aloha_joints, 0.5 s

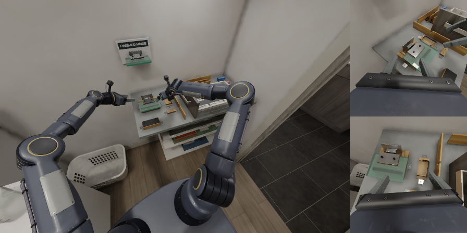R joints 42 43 53 87 104 -36 30, 658 -294 127, 66 7 -74, 11 -99 0, 110. L joints -1 68 32 45 -3 40 122, 736 -73 152, 39 -74 -55, -88 -47 0, 60. Torso joints 542. Base. Head -29 48. Camera 43 -40 655, 58 -33 -74, -49 -87 0
[-0.023, 1.181, 0.559, 0.783, -0.053, 0.703, 2.122, 0.54, 0.735, 0.748, 0.933, 1.523, 1.818, -0.636, 0.516, 1.00, 0.542, 0.000, 0.000, 0.000, -0.510, 0.835]

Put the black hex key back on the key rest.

done
